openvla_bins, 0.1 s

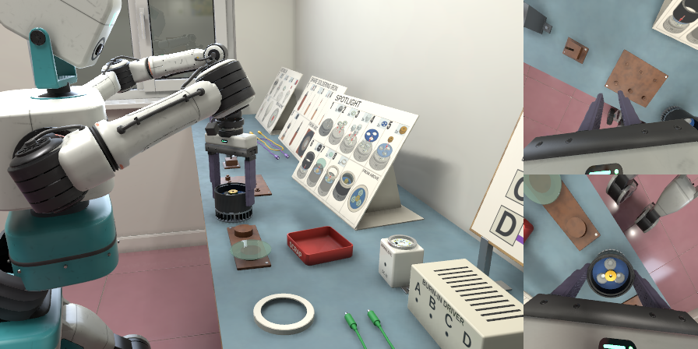R -73 57 1159, 2 95 31, -83 -15 53, 95. L -127 -105 1402, 2 95 31, 73 20 -65, 34. Base. Camera 1243, -2 -95 -31

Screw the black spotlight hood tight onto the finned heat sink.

128 129 128 129 146 135 166 128 128 128 128 128 128 68 128 128 128
